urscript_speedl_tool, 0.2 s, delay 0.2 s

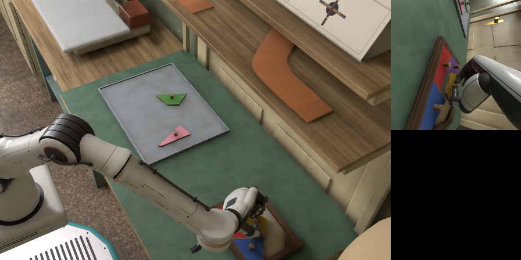R 190 1142 684, 66 75 6, -8 -1 100, 2, tips 24 48 154, 26 80 157, 9 62 101, -14 57 90, -31 56 82. Camera 1980, 0 73 68, 100 0 0

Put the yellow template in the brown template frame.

speedl(in_tool([0.015, -0.001, 0.017, 0.00, 0.00, 0.00]), a=5)
rq_move(254)
set_thumb([0.000, 0.000, 0.000])
set_index([0.000, 0.000, 0.000])
set_middle([0.000, 0.000, 0.000])
set_ring([0.000, 0.000, 0.000])
set_little([0.000, 0.000, 0.000])
